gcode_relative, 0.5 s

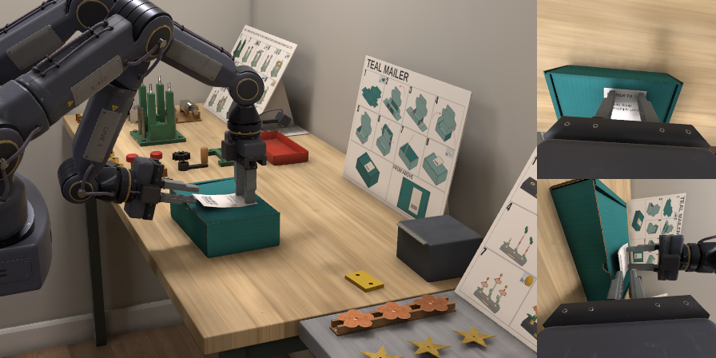R 457 -20 99, 97 -1 -26, 26 0 97, 12. L 572 -22 84, 0 0 -100, -1 -100 0, 40. Base. Camera -15 -1427 640, 39 86 -33, 91 -41 0

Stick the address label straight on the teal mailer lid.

T1 G91 G1 X-15.0 Y-81.9 Z30.7
T2 G91 G1 X-2.4 Y-0.1 Z12.2 A0.0 B0.0 C0.0 S40.1
